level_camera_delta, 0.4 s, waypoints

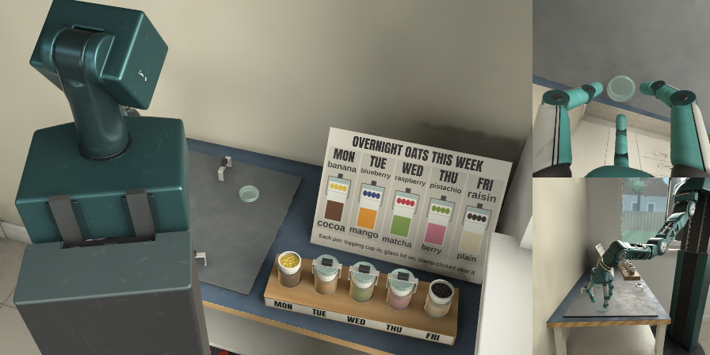R -347 1150 1215, 0 100 0, -48 0 -88, 63, tips 0 -40 152, 34 20 152, -34 20 152. Base. Camera 2012, -2 70 72, 100 2 0

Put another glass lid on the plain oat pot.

R500533501500499500492t500504500i496498500m504498500 B500500500
